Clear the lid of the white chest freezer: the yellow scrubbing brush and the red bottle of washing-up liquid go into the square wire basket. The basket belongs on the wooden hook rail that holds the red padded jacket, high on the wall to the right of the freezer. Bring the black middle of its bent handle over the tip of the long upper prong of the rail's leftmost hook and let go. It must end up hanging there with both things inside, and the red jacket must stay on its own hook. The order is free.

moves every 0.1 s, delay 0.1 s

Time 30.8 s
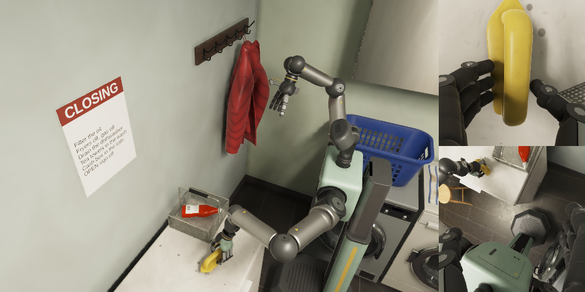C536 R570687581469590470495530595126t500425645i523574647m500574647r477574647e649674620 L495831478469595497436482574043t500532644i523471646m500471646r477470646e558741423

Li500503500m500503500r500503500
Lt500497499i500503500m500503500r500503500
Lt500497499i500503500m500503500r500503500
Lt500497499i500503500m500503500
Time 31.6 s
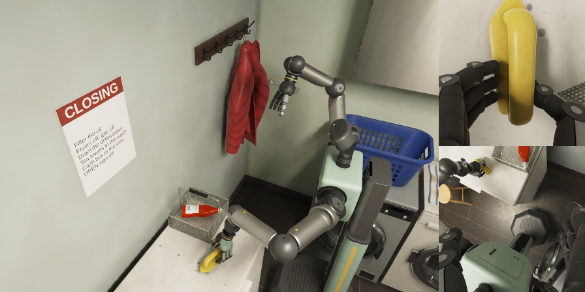C536 R569687581469590470495530595126t500425645i523574647m500574647r477574647e649674620 L495831478469595497436481574031t500526644i523476646m500477646r477476645e558742423

Lt500497500i500502500m500502500r500502501
Lt500496500i500502500m500503500r500503501
Lt500495499i500503500m500503500r500503500
Lt500494499i500504500m500504500r500505499
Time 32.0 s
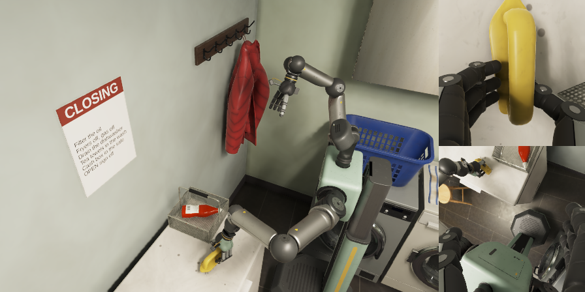C536 R570687581469590470495530595126t500425645i523574647m500574647r477574647e649674620 L495831478469595497436481574027t500524644i523479646m500479646r477477646e558742423

Lr500506499
Li500503499m500503499
Lt500495499i500503499m500503499r500507499
L501497501t500494499
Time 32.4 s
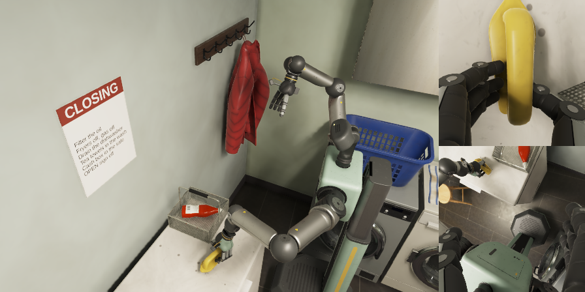C536 R570687581469590470495530595126t500425645i523574647m500574647r477574647e649674620 L495831478469595497436481574020t500521643i523482646m500483645r477477646e558741423

L500495501t500494499i500502500m500502500r500508499
L500494501t500494498i500502500m500502500r500508498
L501494500i500502500m500502500
L502495500t500495499i500504500m500503500r500505499
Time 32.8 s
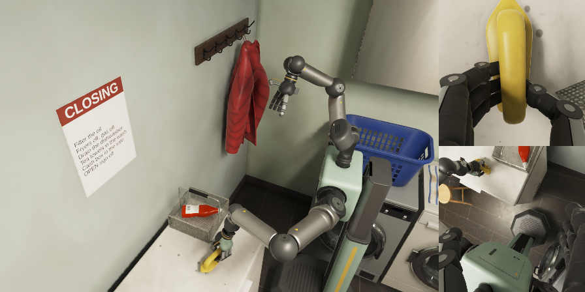C536 R569687581469590470495530595126t500425645i523574647m500574647r477574647e649674620 L495829478469595497436481574013t500516642i523485645m500485645r477484645e558741423

Lm500503500
Lt500500501i500502500m500501501r500501501
Lt500502502
Li500502500
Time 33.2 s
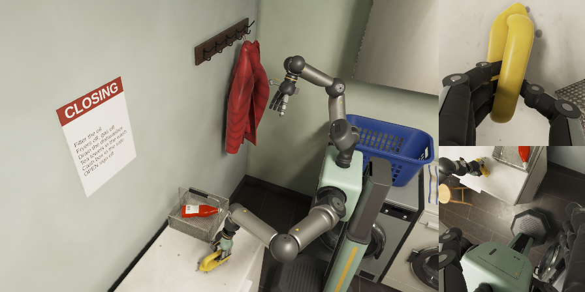C536 R570687581469590470495530595126t500425645i523574647m500574647r477574647e649674620 L495829478469595497436481574008t500513642i523486646m500487646r477487645e558741423

Lt500501501m500501500
Lt500499500r500501500
Li500502499m500502500
hold
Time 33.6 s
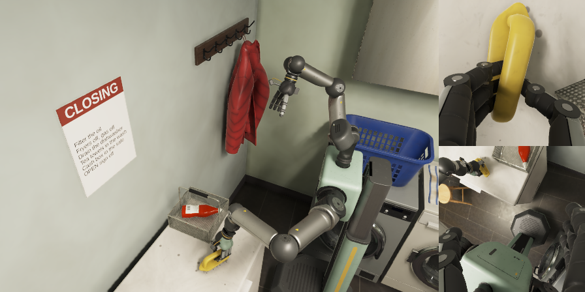C536 R569687581469590470495530595126t500425645i523574647m500574647r477574647e649674620 L495829478469595497436481574009t500515643i523486646m500488646r477487646e558741423

Li500503499r500501500
L501497501t500499500
L501491501r500501500
L501483501m500501500
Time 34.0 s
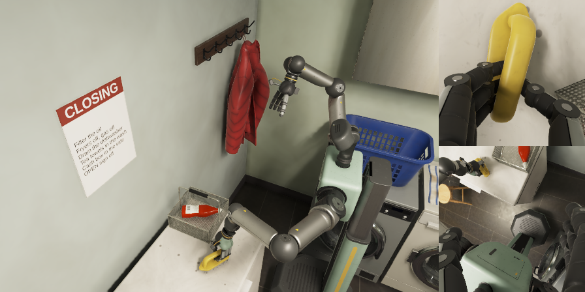C536 R569687581469590470495530595126t500425645i523574647m500574647r477574647e649674620 L495828478469595497436481574008t500514644i523487646m500489646r477488646e558741423

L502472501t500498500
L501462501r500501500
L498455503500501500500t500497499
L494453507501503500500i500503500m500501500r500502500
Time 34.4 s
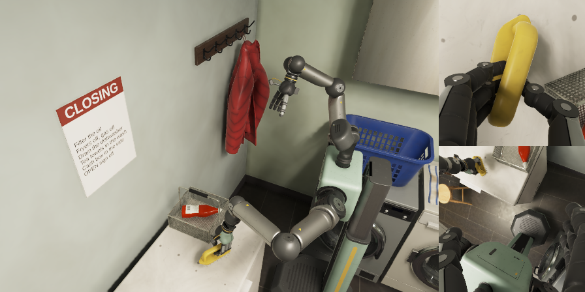C536 R569687581469590470495530595126t500425645i523574647m500574647r477574647e649674620 L495815478469595497436481574007t500514644i523487646m500490646r477489646e560738422

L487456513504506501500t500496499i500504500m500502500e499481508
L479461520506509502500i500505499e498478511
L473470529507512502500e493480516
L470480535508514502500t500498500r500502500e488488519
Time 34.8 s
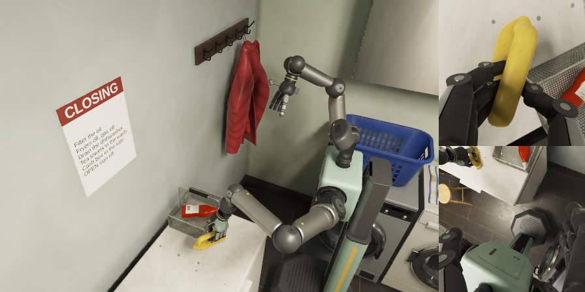C536 R570687581469590470495530595126t500425645i523574647m500574647r477574647e649674620 L488798485468594507445475580004t500513644i523488647m500491646r477489646e560730425

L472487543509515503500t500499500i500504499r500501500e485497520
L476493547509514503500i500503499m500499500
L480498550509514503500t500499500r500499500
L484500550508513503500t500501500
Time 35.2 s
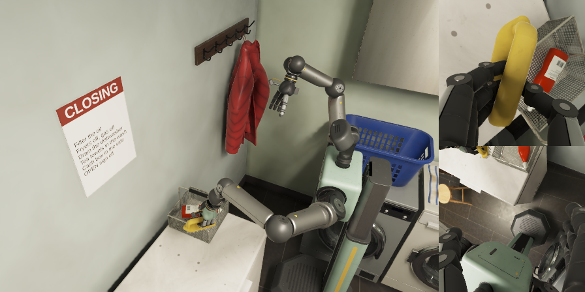C536 R569687581469590470495530595126t500425645i523574647m500574647r477574647e649675620 L476794504468591525463464586005t500514644i523488647m500491646r477490646e553727434

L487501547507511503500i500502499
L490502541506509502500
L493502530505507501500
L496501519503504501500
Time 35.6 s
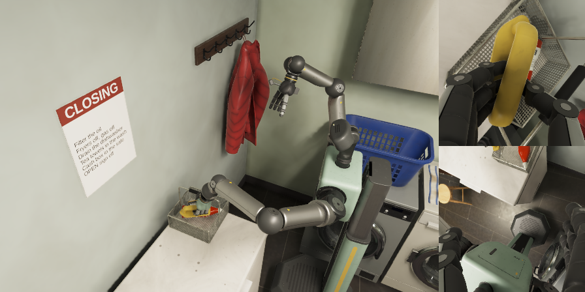C536 R569687581469590470495530595126t500425645i523574647m500574647r477574647e649675620 L470795523471588539478455586007t500515645i523488647m500490646r477489646e547729444

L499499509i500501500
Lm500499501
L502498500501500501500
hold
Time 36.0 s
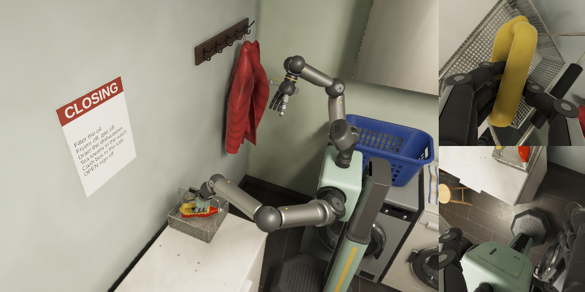C536 R570687581469590470495530595126t500425645i523574647m500574647r477574647e649675620 L469795526472587541481453586008t500515645i523487647m500490646r477489646e545729447

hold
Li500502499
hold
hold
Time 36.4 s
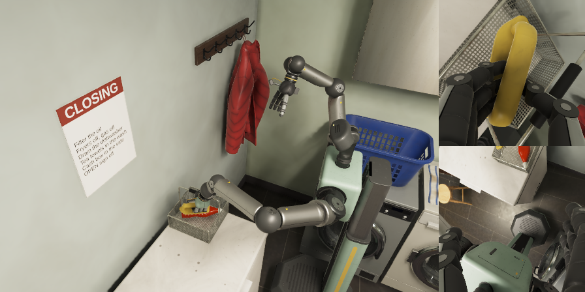C536 R569687581469590470495530595126t500425645i523574647m500574647r477574647e649675620 L469795526471586542481452586008t500515645i523487647m500489647r477489646e545730446

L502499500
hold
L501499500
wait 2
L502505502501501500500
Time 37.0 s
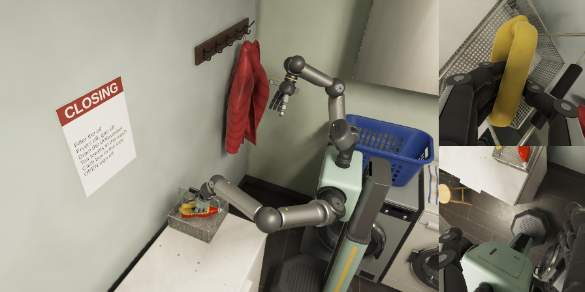C536 R569687581469590470495530595126t500425645i523574647m500574647r477574647e649675620 L469795526471586542481452586008t500515645i523488647m500489647r477489646e545730446

L503513504503503500500
L504522505504504500500
L504527506505504500500
L504528507504503500500
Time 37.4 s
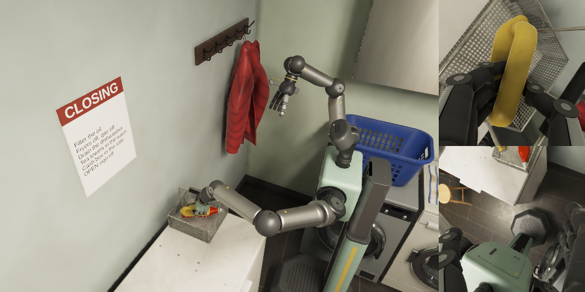C536 R570687581469590470495530595126t500425645i523574647m500574647r477574647e649675620 L470802528473584546484449584008t500515645i523488647m500489647r477489646e545733445

L504525506e496511502
L505522506499500500500e495505507
L505520506497500500500
L505519506496499501500
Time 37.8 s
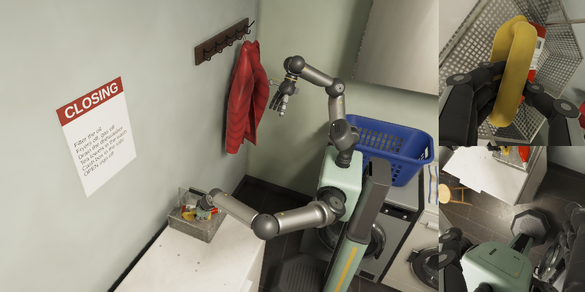C536 R569687581469590470495530595126t500425645i523574647m500574647r477574647e649674620 L471814531475584548486448584008t500515645i523488647m500489647r477489646e543738445

L505517505496497501500
L504515504495497500500
L504516504495497500500
L504514505496498501500
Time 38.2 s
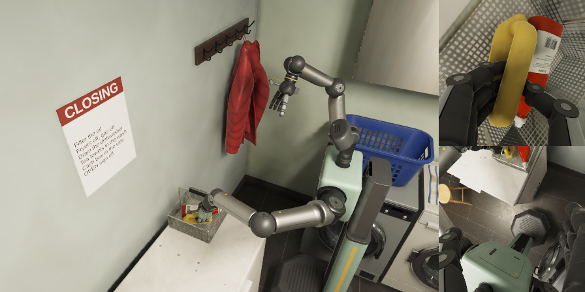C536 R570687581469590470495530595126t500425645i523574647m500574647r477574647e649674620 L472822533473587541483453587008t500515645i523488647m500489647r477489646e541740449

L504512504496498501500
L503507502
hold
hold
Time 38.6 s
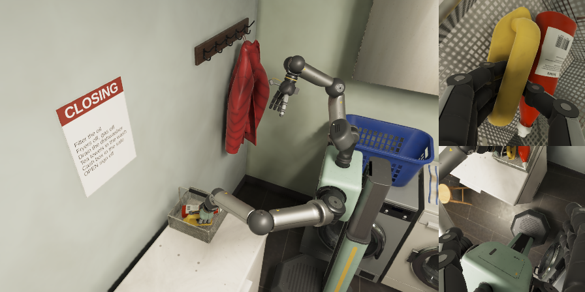C536 R570687581469590470495530595126t500425645i523574647m500574647r477574647e649674620 L473827534471588537481457588008t500515645i523489646m500489647r477489646e540741452

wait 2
Rt500501500i500499500m500499500r500499500 Lt500501500
Rt500505500i500495500m500495500r500495500 Lt500504501i500496501m500496500r500496501
Rt500508500i500492500m500492500r500492500 Lt500511501i500488501m500488500r500488501
Rt500510500i500490500m500490500r500490500 Lt500514500i500483500m500483500r500484500
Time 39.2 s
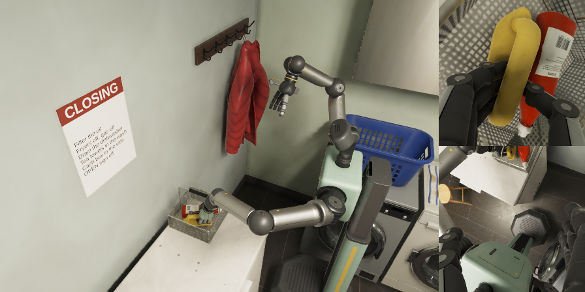C536 R570687581469590470495530595126t500426645i523572647m500572647r477572647e649674620 L473827534471588537481457588009t500516645i523488647m500489647r477488646e540741452

Rt500510500i500490500m500490500r500490500 Lt500512500m500485500r500486500
Rt500508500i500489500m500489500r500489500
Rt500507499i500489499m500489499r500489499 Li500496500
Rt500506499i500489499m500489499r500489499
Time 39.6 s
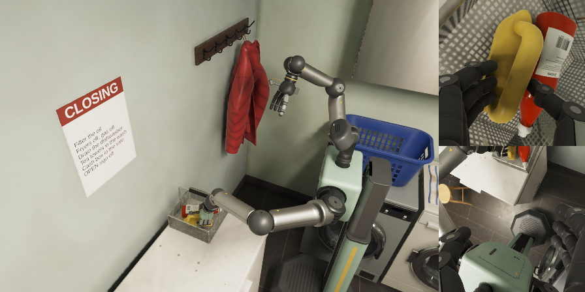C536 R570687581469590470495530595104t500438646i523559647m500559647r477559647e649674620 L473826534471588537481457588039t500529645i523473647m500472647r477472647e540741452

Rt500506500i500490500m500490500r500490500
Rt500507499i500490500m500490500r500490500
Rt500508499i500489500m500489500r500489500 L501499500
Rt500510500i500488500m500488500r500488500
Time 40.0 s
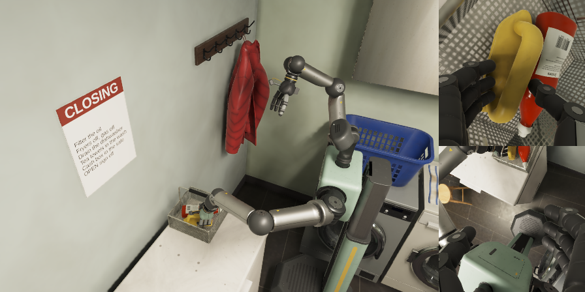C536 R570687581469590470495530595085t500444645i523546647m500546647r477546647e649674620 L473826534471588537481457588042t500530645i523471647m500471647r477471647e540741452

Rt500510500i500488500m500488500r500488500
Rt500510500i500489500m500489500r500489500
Rt500510500i500495500m500495500r500495500
Rt500510500i500496500m500496500r500496500
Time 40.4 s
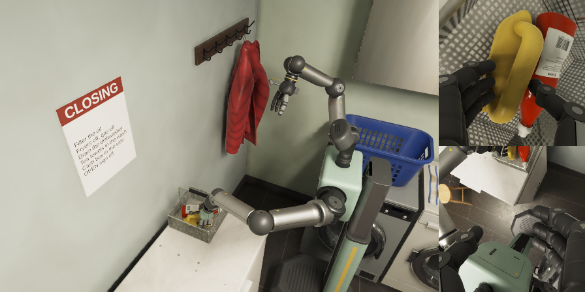C536 R570687581469590470495530595061t500455645i523533647m500533647r477533647e649674620 L473827534471588537481457588042t500530645i523471647m500471647r477471647e540741452

Rt500511500
Rt500502500
Rt500511498i500493499m500493499r500493499
Rt500502500i500499500m500499500r500499500
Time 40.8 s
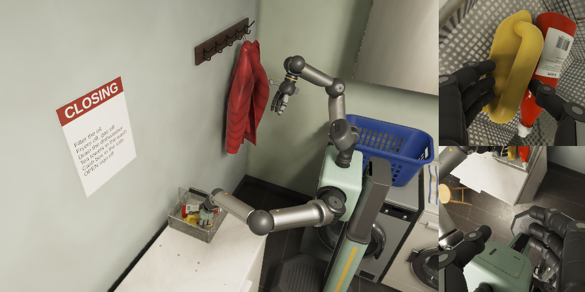C536 R570687581469590470495530595047t500465645i523529647m500529647r477529647e649674620 L473827534471588537481457588042t500530645i523471647m500471647r477471647e540741452

hold
Rt500501501i500503501m500503501r500503501
Ri500502500m500502500r500502500
Rt500502500
hold
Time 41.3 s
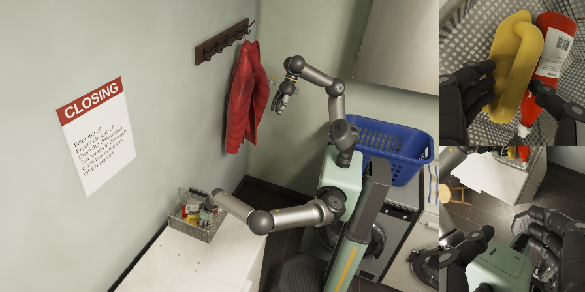C536 R570687581469590470495530595042t500468645i523528647m500528647r477528647e649674620 L473827534471588537481457588042t500530645i523471647m500471647r477471647e540741452

hold
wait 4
L501498500
L501492500501500500500
L500485499502500500500
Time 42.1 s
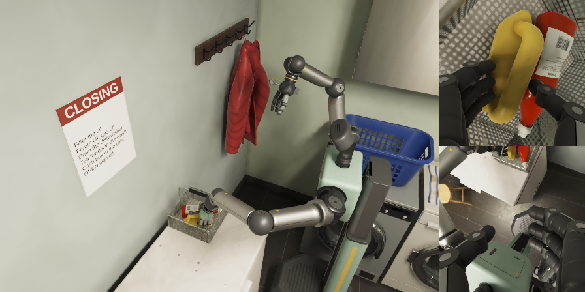C536 R570687581469590470495530595042t500469645i523529646m500529646r477529646e649674620 L473826534471588537481457588042t500530645i523471647m500471647r477471647e540741452

L498478496503501500500
L497474492504503499500
L494469487505504500500
L493467483504505500500
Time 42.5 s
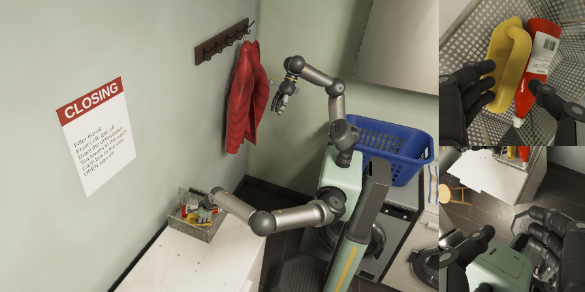C536 R570687581469590470495530595042t500469645i523529646m500529646r477529646e649674620 L471818532472587541482453587042t500530645i523471647m500471647r477471647e541739448

L492461481
L494458479501501500500
L500459472500499502500e514483484
L509467464500497504500
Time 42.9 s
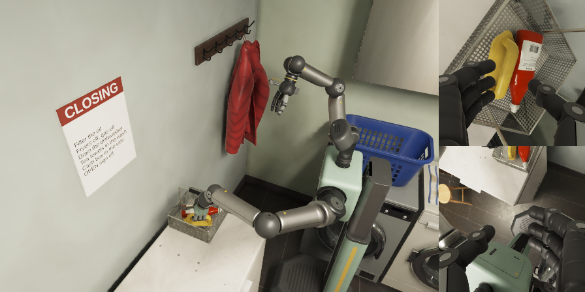C536 R569687581469590470495530595042t500469645i523529646m500529646r477529646e649674620 L468802524474585546486450585042t500530645i523471647m500471647r477471647e545734443

L520480458499495506500
L528492454499493508500
L531499454499493509500
L532501454499493509500
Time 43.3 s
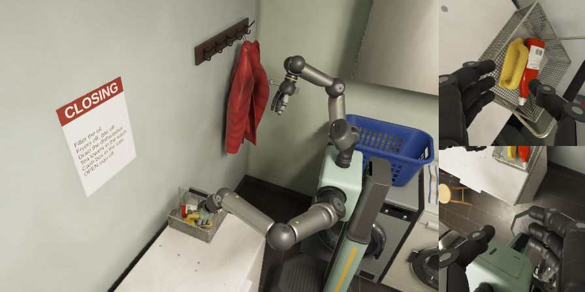C536 R570687581469590470495530595042t500469645i523529646m500529646r477529646e649674620 L475793506463582543485449585042t500530645i523471647m500471647r477471647e557734426

L533501455498493509500
L533500456498493509500
L533500455499493509500
L532500455499493508500
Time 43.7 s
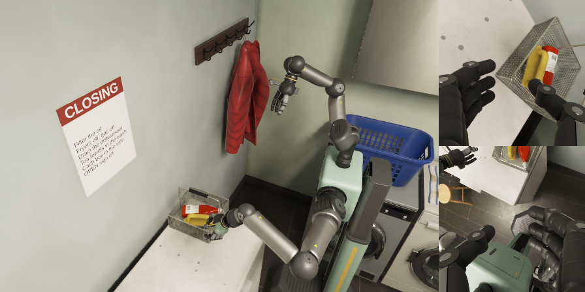C536 R569687581469590470495530595042t500469645i523529646m500529646r477529646e649674620 L488794485447577537483448584042t500530645i523471647m500471647r477471647e577750407

L532501454499492508500e549549484
L532502454499492509500e553549490
L531502457499493509500e559537493
L532501456499493508500e565524496
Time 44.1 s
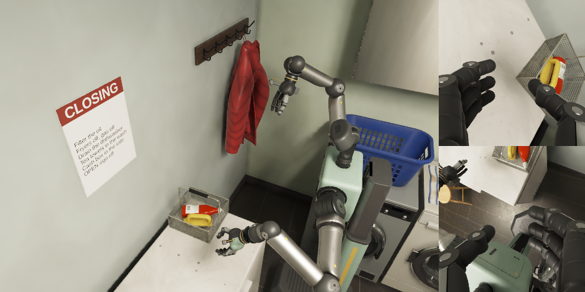C536 R570687581469590470495530595042t500469645i523529646m500529646r477529646e649675621 L501794465434569529481446582042t500530645i523471647m500471647r477471647e599771399

L530500459499494508500e563518501
L525499465499495507500
L518500474499495505500
L511500483499497504500
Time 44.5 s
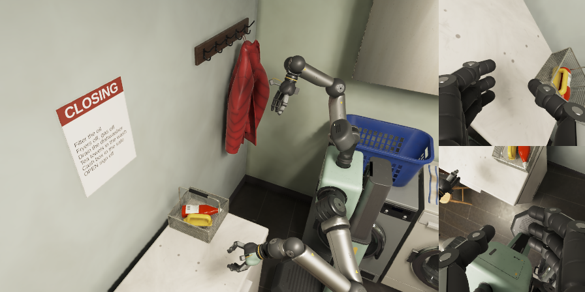C536 R570687581469590470495530595042t500469645i523529646m500529646r477529646e649674620 L513795447424561522479445581042t500530645i523471647m500471647r477471647e626781399

L506500492
hold
hold
L501499501
